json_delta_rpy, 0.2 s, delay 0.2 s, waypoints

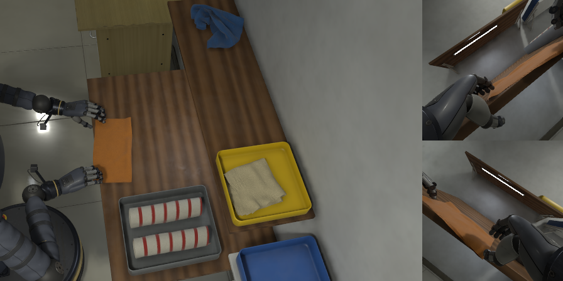R 389 4 895, 66 21 -72, 71 15 69, 35, tips 15 21 124, 21 72 125, 4 72 125, -13 73 121, -27 75 109. L 425 270 855, 67 -21 -71, -68 21 -70, 67, tips 15 -6 125, 21 -88 126, 4 -88 126, -13 -88 121, -27 -90 109. Base. Camera 442 -819 2424, 23 50 -84, 96 -24 12

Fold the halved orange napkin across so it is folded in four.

{"right": {"position": {"x": 0.8, "y": 0.3, "z": 0.3}, "rotation": {"roll": 0.7, "pitch": 0.5, "yaw": 0.0}, "thumb": {"thumb_x": 0.2, "thumb_y": 0.4, "thumb_z": 0.0}, "index": {"index_x": 0.0, "index_y": -0.4, "index_z": 0.0}, "middle": {"middle_x": 0.0, "middle_y": 0.1, "middle_z": 0.0}, "ring": {"ring_x": 0.0, "ring_y": -0.5, "ring_z": -0.1}, "little": {"little_x": -0.1, "little_y": -0.4, "little_z": 0.0}}, "left": {"position": {"x": 1.9, "y": -0.5, "z": -2.0}, "rotation": {"roll": 0.1, "pitch": -0.1, "yaw": 0.3}, "thumb": {"thumb_x": 0.1, "thumb_y": 0.3, "thumb_z": 0.0}, "index": {"index_x": 0.0, "index_y": -0.2, "index_z": 0.0}, "middle": {"middle_x": 0.0, "middle_y": 0.1, "middle_z": 0.0}, "ring": {"ring_x": 0.0, "ring_y": -0.2, "ring_z": 0.0}, "little": {"little_x": 0.0, "little_y": -0.6, "little_z": 0.6}}, "base": {"forward": 0.7, "left": 0.0, "turn_left": 0.0}}
